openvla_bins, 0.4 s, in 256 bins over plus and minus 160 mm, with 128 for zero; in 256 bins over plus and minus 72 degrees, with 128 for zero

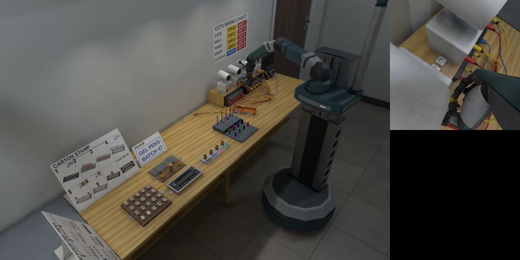R 398 -371 2354, -47 84 27, 62 10 78, 1, tips 18 34 107, 20 54 109, 7 45 63. Base. Camera 1243, -6 -80 -59

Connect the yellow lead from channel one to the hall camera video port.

128 123 128 133 129 133 0 128 125 130 128 130 129 128 129 127 128 128 128
